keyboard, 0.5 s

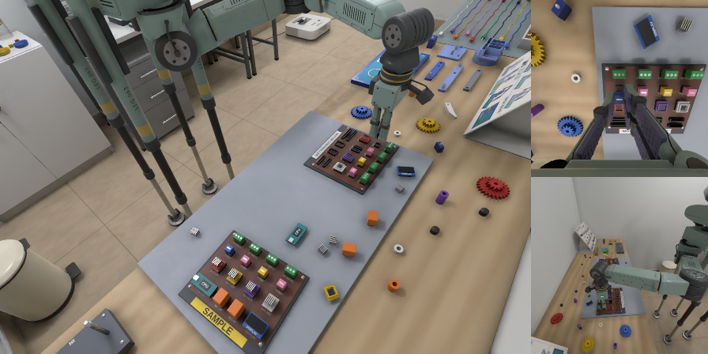R 247 499 570, -1 100 0, -65 0 -76, 14. Base. Camera 570, -8 75 66, 99 10 0

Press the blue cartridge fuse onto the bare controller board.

> d1 f17 x7
